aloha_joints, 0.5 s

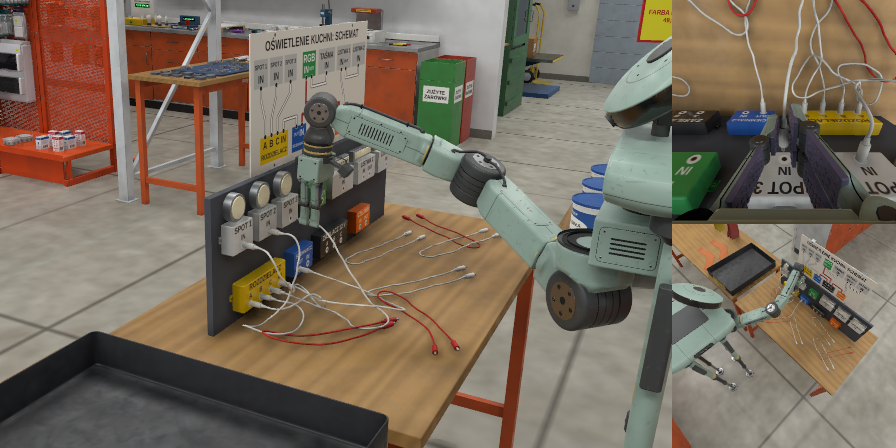R joints 43 110 -80 58 101 -105 18, 844 -126 200, 7 0 -100, 0 100 0, 11. Torso joints 576. Base. Camera 118 1287 729, 40 -86 -32, -90 -44 3
[0.748, 1.917, -1.393, 1.014, 1.761, -1.832, 0.323, 0.09, 0.576, 0.000, 0.000, 0.000]

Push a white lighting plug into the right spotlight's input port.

[0.682, 1.917, -1.410, 0.900, 1.741, -1.850, 0.245, 0.00, 0.576, 0.000, 0.000, 0.000]
